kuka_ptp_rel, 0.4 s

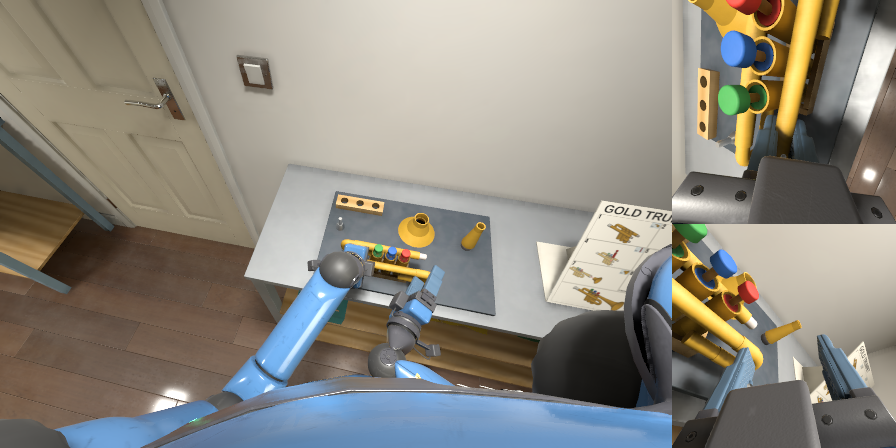R joints -44 -35 116 -83 -83 27, 342 -269 146, 75 -65 -14, -11 -33 94, 71. L joints -47 4 102 -4 -72 -68, 434 -138 89, 42 -36 -83, -78 31 -53, 18. Torso joints 719. Base. Camera 99 -12 831, 53 -9 -84, -16 -99 0

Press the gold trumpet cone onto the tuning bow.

R: PTP_REL {A1 27.56, A2 0.45, A3 15.23, A4 16.39, A5 18.54, A6 -6.56}
R: GRIP(59.3)
L: PTP_REL {A1 0.03, A2 0.05, A3 -0.08, A4 0.03, A5 0.01, A6 -0.03}
L: GRIP(10.7)
